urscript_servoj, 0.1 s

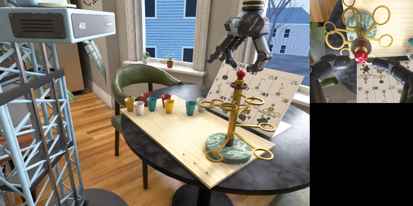R joints 1 36 12 116 -13 29 -105, 659 120 345, 0 0 -100, -56 83 0, 40, tips 0 -33 158, 30 121 160, 0 31 160, -30 123 159. Torso joints 737. Base. Camera 452 -563 513, -11 91 -41, 99 12 -1
servoj([0.0208, 0.6270, 0.2128, 2.0179, -0.2188, 0.4985, -1.8275])
rq_move(188)
set_thumb([0.000, -0.033, 0.158])
set_index([0.030, 0.121, 0.160])
set_middle([0.000, 0.031, 0.160])
set_ring([-0.030, 0.123, 0.159])
set_torso([0.737])
set_base([0.000, 0.000, 0.0000])

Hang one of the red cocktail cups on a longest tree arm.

servoj([0.0321, 0.5960, 0.2247, 2.0164, -0.2087, 0.5331, -1.8362])
set_thumb([0.000, -0.033, 0.157])
set_index([0.030, 0.125, 0.156])
set_ring([-0.030, 0.125, 0.156])
set_base([0.000, 0.000, -0.0002])
